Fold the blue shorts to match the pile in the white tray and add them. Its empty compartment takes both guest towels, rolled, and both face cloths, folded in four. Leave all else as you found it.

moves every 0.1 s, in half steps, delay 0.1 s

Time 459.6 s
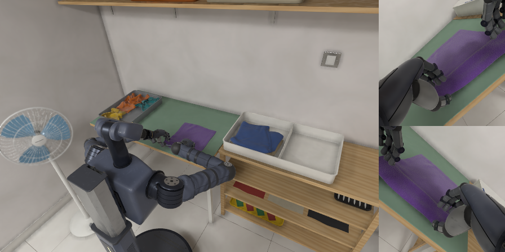C537 R468766534509595530532469590029t515525624i521569626m504569626r487569622l472571609e523730451 L431766558524595520431531435029t515475624i521431625m504432625r487430622l473429609e322735527

R491502484504496494500 L490504485507504497500
R496502495
hold
hold
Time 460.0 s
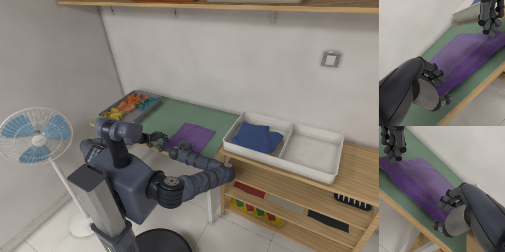C537 R466767532511594532529466589029t515525624i521569626m504569626r487569622l472571609e523730451 L430767556526594523430535437029t515475624i521431625m504432625r487430622l473429609e320735526

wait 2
Lt504498500i501496501m500499500
Lt527487498i502476500m500488503r500495501l499499500
Lt547467486i503451491m500465504r499481503l496489499
Lt547449469i504442479m500435491r497452495l493478496
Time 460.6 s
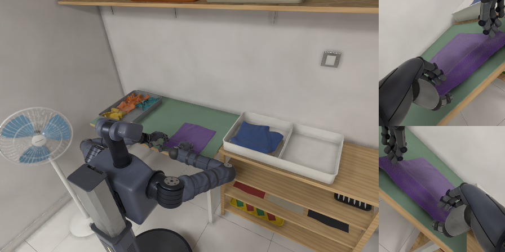C537 R466767532511594532529466589029t515525624i521569626m504569626r487569622l472571609e523730451 L430767556526594523430534437031t523472625i522424626m504428626r487429622l473428609e320735526

Lt521440457i504455477m500437480r496441482l490461485
Lt496451461i503474481m501458479r496448474l492464481
Lt490473477i501488489m501483487l496476484
Lt493489491i500494494m500490491r499488489
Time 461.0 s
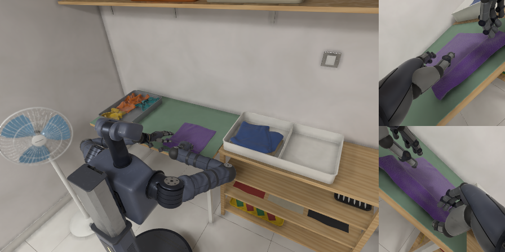C537 R466767532511594532529466589029t515525624i521569626m504569626r487569622l472571609e523730451 L430767556526594523430534437034t568408583i526363603m504357612r483367609l462390597e320735526

Lt494495498i500497497m500493493l499494494
Rt504502500i500504500 Lt494497500r500498497
Rt527513498i501523500m500512503r500505501l500501500
Rt546533486i503545493m500542502r498525502l497511499 Lr500500499
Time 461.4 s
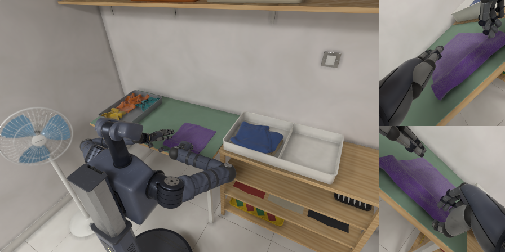C537 R466767532511594532529466589030t516525624i521570626m504569626r487569622l472571609e523730451 L430767556526594523430534437030t558396573i527356597m504347602r482355598l461378586e320735526

Rt546551469i505561477m500569487r496553493l493525495 Lr500501501
Rt522560457i504546477m500565476r496564478l490541484
Rt495550462i502524484m501540476r497544479l492536482
Rt487528479i501509492r499520486l495525482
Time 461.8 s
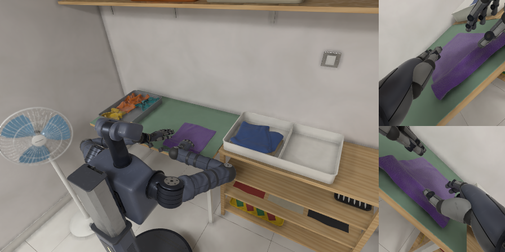C537 R466767532511594532529466589044t572575596i525631608m504636617r484621616l465597604e523730451 L430767556526594523430534437029t555396574i527356597m504346602r482355597l461378586e320735526

Rt491510493i501507493m500507493r499507493
Rt494503499r500504495l499504495
R499504498502500499500m500502498l500502497 L501504497
R497512497504500499500t499501500r500502497 L501512493501500497500
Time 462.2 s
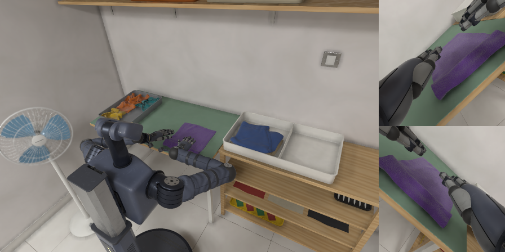C537 R466767532511594532529466589031t558603574i527643597m504654602r482643599l460622586e523731451 L430767556526594523430534437029t555396574i527356597m504346602r482355598l461378586e320735526

R492522497506498498500t500500499l500501499 L503520490503502497500
R488528498506498498500t499500500 L504526488507504495500
R489532500508498499500 L506532487506504493500
R488534498508496499500t493503501 L506534487504502494500
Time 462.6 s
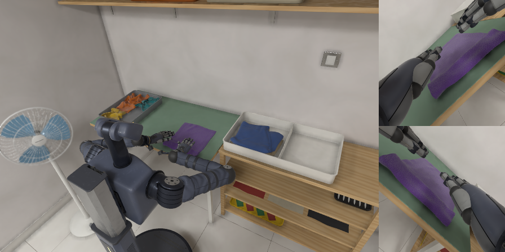C537 R465771532512593535528463588031t558603574i527644597m504653602r482645597l460623585e522734450 L431771555528593525430538439029t555396574i527356597m504346602r482355598l461378586e319737524

R490534497507496497500t495502500 L504534490504502494500
R495534498509498496500t498501500e495518493 L503534492506502493500
R496536500510498498500t502499500 L500534496506504493500
R497534499508496499500t503499500 L500534496506504493500
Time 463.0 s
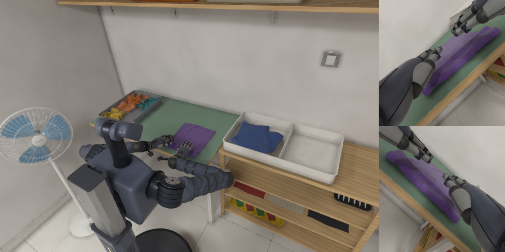C537 R463778531513590541525457587029t552605575i527644597m504653602r482645597l460623585e521739449 L432778553533590527431543442029t555396574i527356597m504346602r482355598l461378586e318742520

R499534498 L501534497
R500536500502500499500 L502534499
R499534503502500499500 L501534502
R501534504e495510498 L501536502
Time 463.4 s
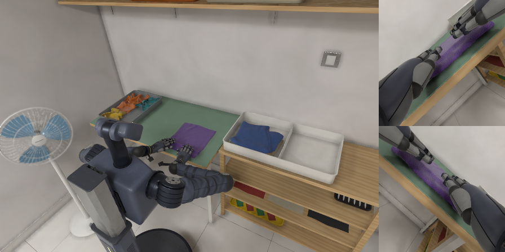C537 R463786532513588545524453585030t555604575i527644597m504653602r482645597l460623585e519743446 L432786552536588529431547444029t555396574i527356597m504346602r482355598l461378586e318746516

R503530503 L501530504
R503522503 L503522503
R503514501 L503514501
hold
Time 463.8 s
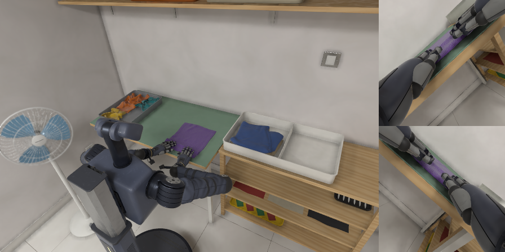C537 R463792532513588545523453585030t555604575i527644597m504653602r482645597l460623585e518745446 L433792553536588529431547444029t555396574i527356597m504346602r482355598l461378586e319750514

hold
hold
R502500506 L502500506
R506500509 L506500509
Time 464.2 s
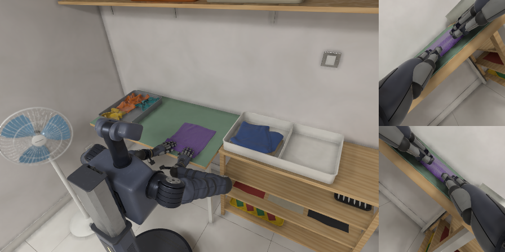C537 R463793533513588546523453585030t555604575i527644597m505654601r482645597l460623585e518746446 L433793553536588529431547444029t555396574i527356597m505346602r482355598l461377586e319750514

R508498514 L510500513
R511498517 L511498517
R512500519 L512498519500500500500m500501500
R511500517 L512500519
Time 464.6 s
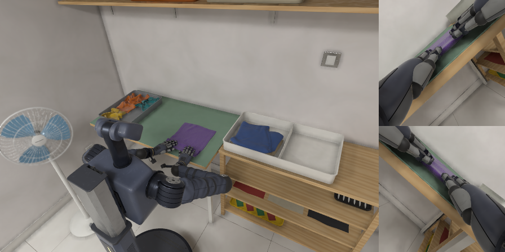C537 R465793536513588546523453585030t555604575i527644597m505654601r482645597l460623585e518745446 L435793556536588529431547444029t555396574i527356597m505346602r482355598l461378586e321751515

R511500517 L511500517e512496513
R511498517 L511498517m500501500
R512498519e501488508 L512498519
R512500519 L512500519m500501500
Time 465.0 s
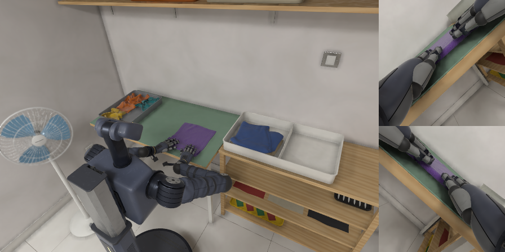C537 R468793540513588545523453585030t555604575i527644597m505654601r482645597l460623585e518744447 L438792560536588529431547444027t555396574i527356597m505351607r482355598l461378586e324750518

R512500519 L511500517m500495494
R511500517 L511500517m500493492
R511498517 L511498517m500493491
R511498517 L512498519m500496495
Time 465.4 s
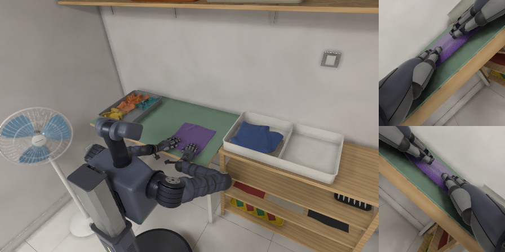C537 R471793544513588545523453585030t555604575i527644597m505654601r482645597l460623585e518742449 L440792564536588529431547444028t555396574i527356597m505348604r482355598l461377586e328750520

R511498517 L512498519m500500499
R512498519 L511500517m500501500
R512500519 L511498517m500501500
R511500517 L511500517m500496495
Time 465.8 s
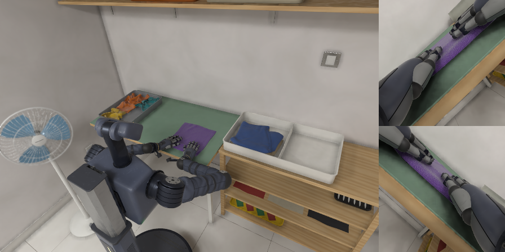C537 R473792548513588545523453585030t555604575i527644597m505654601r482645597l460623585e518741450 L443792568536588529431547444027t555396574i527356597m505352608r482355598l461377586e331750522

R511498517e501490508 L512500519
R512498519e502488510 L511498517
R512500519 L511498517
R511500517 L512498519502500499500
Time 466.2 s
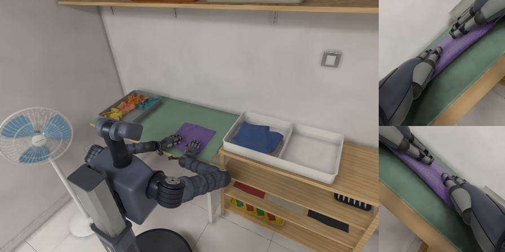C537 R475792552513588545523453585030t555604575i527644597m505654601r482645597l460623585e518740451 L445792572536588529431547444028t555396574i527356597m505350606r482355598l461377586e333751524

R511498517 L512500519m500501500
R511498517 L511498517m500497496
R511498517 L511500517
R511498517501498502500 L511500517
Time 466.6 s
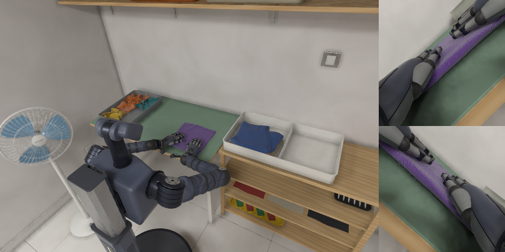C537 R478792556513588545523453585030t555604575i527644597m505654601r482645597l460623585e517739453 L448792576537588530431547445027t555396574i527356597m505351607r482355598l461377586e337751526

R510500513 L510498513
R506500510500500500500 L506498509
L504500505m500501500
Lm500497496
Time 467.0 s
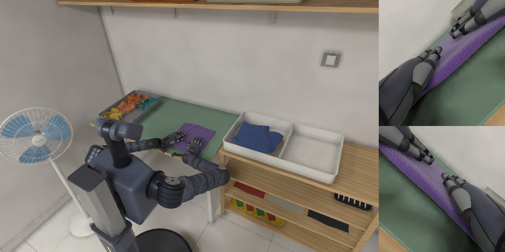C537 R480792558512588546523453585030t555604575i527644597m505654601r482645597l460623585e516739454 L449792578537588530431547445027t555396574i527356597m505351607r482355598l461377586e339750527

Lm500496495
hold
R502500499 Lt500501501
R503502503 L501500504
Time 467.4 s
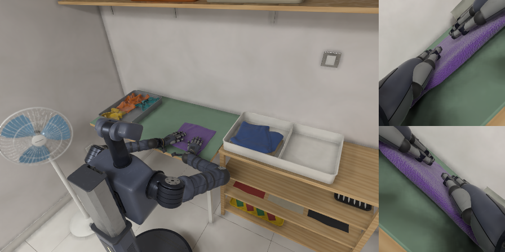C537 R480792558512588546523453585030t555604575i527644597m505654601r482645597l460623585e516739454 L450792578537588530431547445028t555396574i527356597m505350606r482355598l461377586e339750527

R505504507 L505502507500502500500
R509504511 L509504511m500501500
R512504514 L509504516m500497496
R510502515 L511502517t500499500m500496495
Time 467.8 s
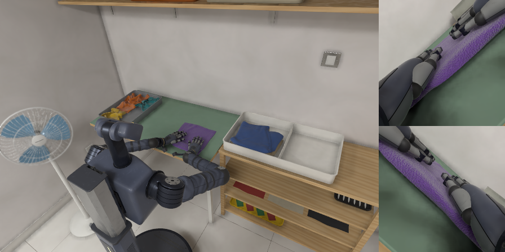C537 R481793560512588546523453585030t555604575i527644597m505654601r482645597l460623585e516739454 L451792580537588529431547445027t555397575i527356597m505352608r482355598l461377586e340750528

R510502515e496490510 L509502518
R511500517 L511504517t500499499
R514500518 L511502517t500500499
R511500517 L511502517
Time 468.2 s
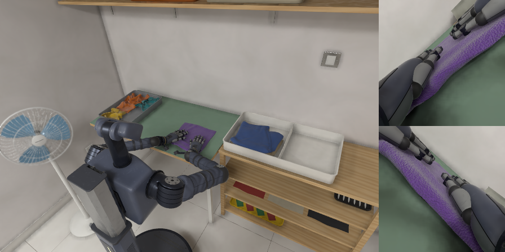C537 R484793564512588545523453585030t555604575i527644597m505654601r482645597l460623585e515737456 L454793584537588529431547445028t556396574i527356597m505350606r482355598l461377586e344749530

R511498517 L511502517t501501500m500501500
R511500517 L511500517t500500501m500497496
R511500517 L511500517m500496495
R511500517 L511502517
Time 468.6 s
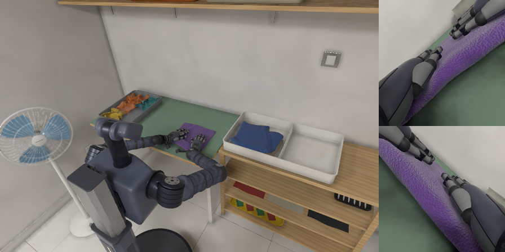C537 R486793567512588545523453585030t555604575i527644597m505654601r482645597l460623585e514737458 L456793588537588529431547445027t557396574i527356597m505351608r482355598l461377586e347748531

R511500517 L511502517
R511500517 L511502517
R511500517 L512500519
R511500517 L512500519
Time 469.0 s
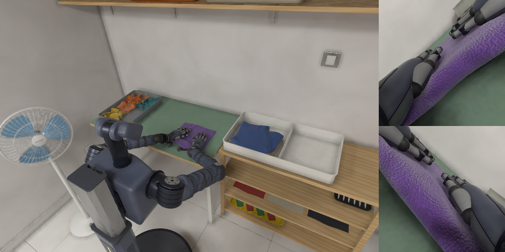C537 R489793571512588545523453585030t555604575i527644597m505654601r482645597l460623585e512737460 L458793592537588529431547445028t556396574i527356597m505350606r482355598l461377586e352747533

R511500517 L511502517
R510500513 L510502513
R506500510 L506502510
L502500506500500500500
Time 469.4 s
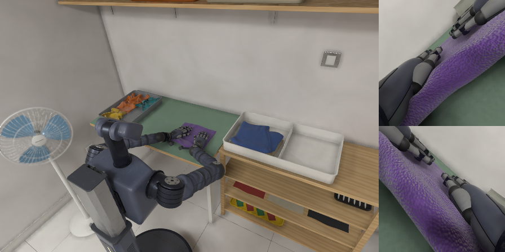C537 R491793574512588545523453585030t555604575i527644597m505654601r482645597l460623585e510736461 L460793595537588529431547445028t556396574i527356597m505350606r482355598l461377586e355746534

hold
L500500500
hold
R500498500 L500498500
R500488500 L500488500
R499474498e510478504 L500474500e491482510
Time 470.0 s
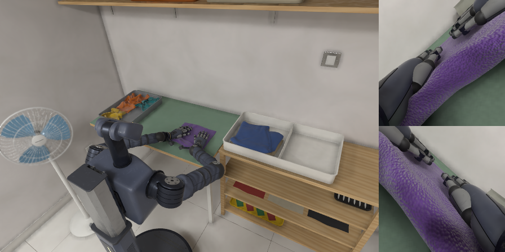C537 R491793575512588546523453585030t555604575i527644597m505654601r482645597l460623585e510736461 L461793595537588529431547445028t556396574i527356597m505350606r482355598l461377586e355746534

R497462497498502501500 L497462497e486476512
R496456495 L495454493e485478510
R492456490 L494458490500498500500e481482506
R490462485 L491462484
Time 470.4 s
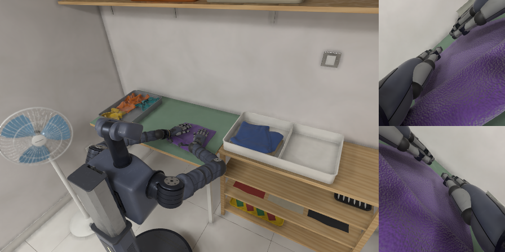C537 R490786574512589545524454585030t555604575i527644597m505654601r482645597l460623585e513731462 L460786594537588529431547445028t556396574i527356597m505350606r482355598l461377586e352742536

R484468476 L486466476
R478470468 L478468468m500501500
R475472460 L474474461m500497496
R471476456 L471478456m500496495
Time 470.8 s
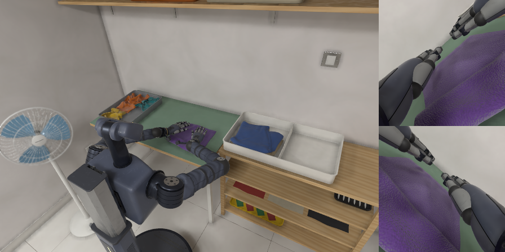C537 R487778569512589545524454585030t555604575i527644597m505654601r482645597l460623585e517728459 L457778589536588530432547444027t556396574i527356597m505351607r482355598l461377586e346739536

R471486456e516496485 L473488455
R473494459e511498489 L475492458
R475498460e510502487 L474498461
R473500459e506506489 L474500461
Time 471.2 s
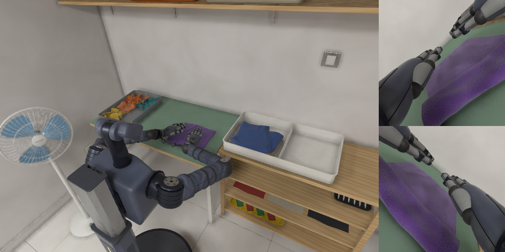C537 R480775559512588545524453585030t555604575i527644597m505654601r482645597l460623585e521728455 L450774579537588530432547445028t556396574i527356597m505350606r482355598l461377586e336739533

R473500459e506506489 L475500458
R474500461e504508490 L475500458
R473500459e503508492 L475500458
R473500459e503508492 L475500458
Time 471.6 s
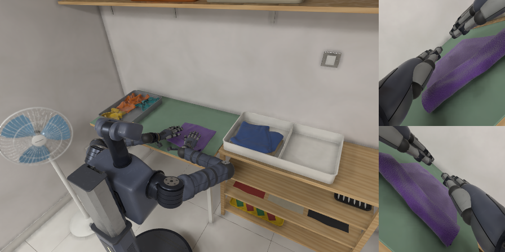C537 R475775551512589545524453585030t555604575i527644597m505654601r482645597l460623585e522729453 L445775571537588530432547445028t556396574i527356597m505350606r482355598l461377586e331739530

R478500468e502506495 L478500466
R487500477 L487500477
R494500490 L494502490
R499502496
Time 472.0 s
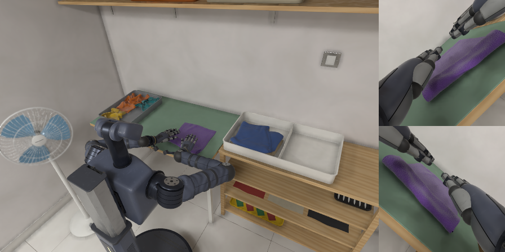C537 R470774544512589545524453585030t555604575i527644597m505654601r482645597l460623585e522730452 L440774564537588530432547445028t556396574i527356597m505350606r482355598l461377586e325739527

L500500500
R500500500
R500498500 L500498500
R501492504499502503500 L501492502496498500500
R504484505498506505500 L502486506491494499500
